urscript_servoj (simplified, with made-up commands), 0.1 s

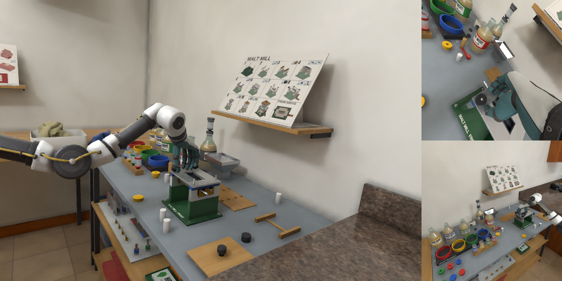R joints 63 41 60 38 -87 -20, 598 -563 149, 0 0 -100, 100 1 0, 33, tips 13 24 123, 21 72 126, 4 72 126, -12 73 122, -28 75 109. Torso joints 279. Base. Camera -218 -1048 471, 89 41 -22, 43 -90 8
servoj([1.1007, 0.7166, 1.0525, 0.6601, -1.5269, -0.3416])
rq_move(168)
set_thumb([0.013, 0.024, 0.123])
set_index([0.021, 0.072, 0.126])
set_middle([0.004, 0.072, 0.126])
set_ring([-0.012, 0.073, 0.122])
set_little([-0.028, 0.075, 0.109])
set_torso([0.279])
set_base([0.000, 0.000, 0.0000])

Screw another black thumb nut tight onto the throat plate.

servoj([0.9925, 0.7434, 1.2297, 0.7129, -1.5679, -0.2402])
rq_move(153)
set_thumb([0.013, 0.020, 0.124])
set_ring([-0.013, 0.073, 0.122])
set_base([0.000, 0.000, 0.0001])
